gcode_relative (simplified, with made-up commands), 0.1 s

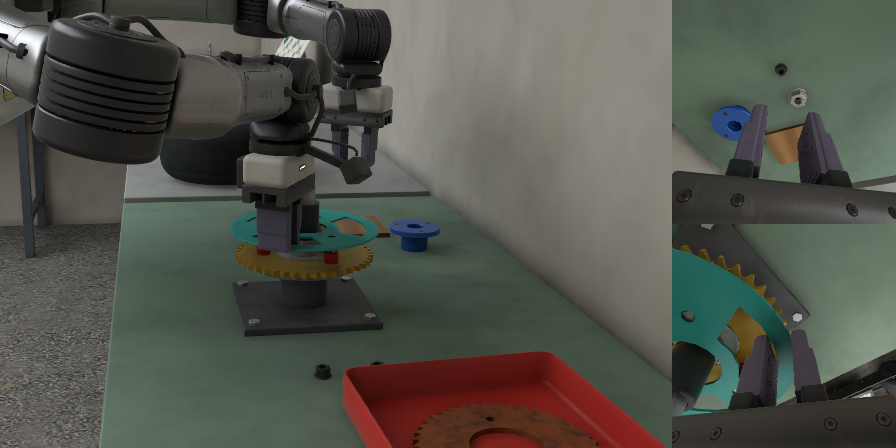R 425 -217 118, 0 0 -100, -39 -92 0, 17. L 534 45 162, 0 0 -100, -93 38 0, 30. Base. Camera 419 -1238 418, 7 96 -27, 100 -6 3

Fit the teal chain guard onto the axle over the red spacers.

T1 G91 G1 X0.0 Y-0.1 Z-1.0 A0.0 B0.0 C0.0 S8.7
